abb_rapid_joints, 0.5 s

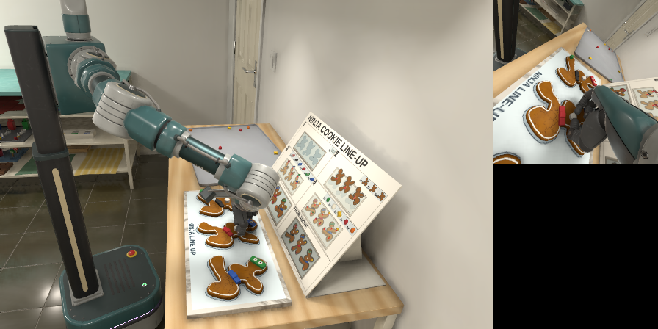R joints 73 93 -102 52 143 -86 -122, 280 -632 23, 0 1 -100, 36 93 1, 3, tips 18 33 107, 19 57 108, 6 45 65, -10 42 58, -22 41 52. Torso joints 687. Base. Camera -67 -1187 554, 48 74 -46, 85 -52 5
MoveAbsJ [73.4,93.5,-102.3,52.2,143.1,-86.3,-121.9], vmax, fine, tool0;
g_MoveTo 2.9;
Set_thumb [17.5,33.3,106.6];
Set_index [18.5,57.4,107.9];
Set_middle [6.4,44.9,64.9];
Set_ring [-9.7,41.7,57.6];
Set_little [-21.8,40.9,52.1];
Set_torso [687.0];
Set_base [0.0,0.0,0.0];

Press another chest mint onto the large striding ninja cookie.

MoveAbsJ [73.8,94.0,-101.4,53.0,142.0,-86.6,-121.0], vmax, fine, tool0;
g_MoveTo 6.1;
Set_thumb [17.4,30.6,106.9];
Set_index [18.4,60.0,107.9];
Set_middle [6.4,44.2,65.4];
Set_ring [-9.8,41.4,57.7];
Set_little [-21.5,40.9,52.0];
